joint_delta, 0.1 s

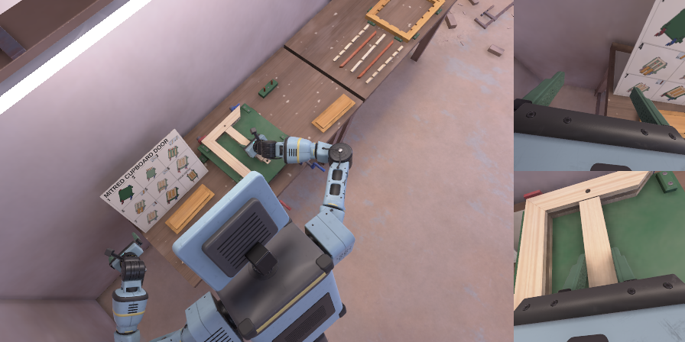R joints 103 58 -94 100 -136 41 53, 645 -307 902, 72 14 -68, 18 -98 0, 40. L joints 56 69 -24 125 -137 76 50, 539 396 1004, 74 10 -67, 14 -99 1, 110. Torso joints 423. Base. Camera 11 53 2360, 31 -20 -93, -61 -79 -3

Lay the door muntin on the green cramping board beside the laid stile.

R514492481488502493504488 L503498499498501501498500
